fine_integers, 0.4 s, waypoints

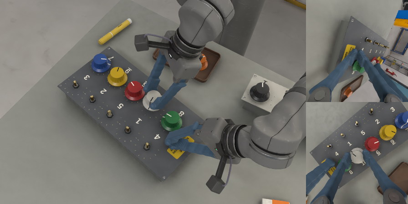R 671 63 108, 30 -20 -93, -58 -82 -1, 33. L 721 154 65, 11 -71 -70, 10 -69 71, 0. Camera 1045 303 815, -43 -28 -86, -59 81 3
67123,6307,10792,28474,-9071,5330,3278,72139,15383,6520,23409,1794,812,0

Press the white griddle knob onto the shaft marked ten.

67274,6231,9233,28481,-9058,5309,6,71991,15407,4847,23526,1824,775,0
